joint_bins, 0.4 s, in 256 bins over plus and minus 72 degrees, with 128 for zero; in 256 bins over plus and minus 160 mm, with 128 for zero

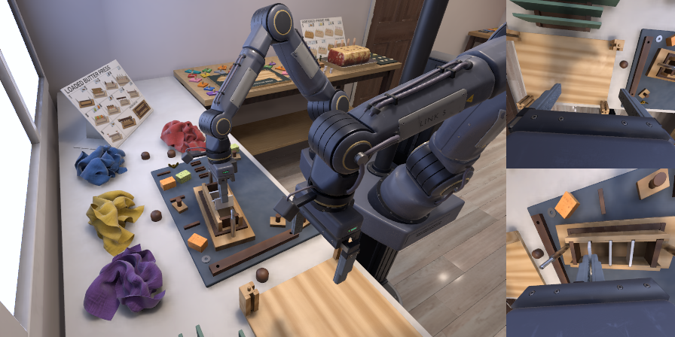R joints -12 40 -6 97 -7 43 18, 494 -118 912, 2 20 -98, -12 -97 -20, 4. L joints -7 20 -5 90 -19 72 9, 471 251 1064, 0 0 -100, 0 -100 0, 110. Torso joints 529. Base. Camera 743 493 1486, -40 -71 -58, -88 48 2

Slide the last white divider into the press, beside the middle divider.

120 131 122 126 122 131 136 0 128 128 128 128 128 128 128 255 128 128 128 128
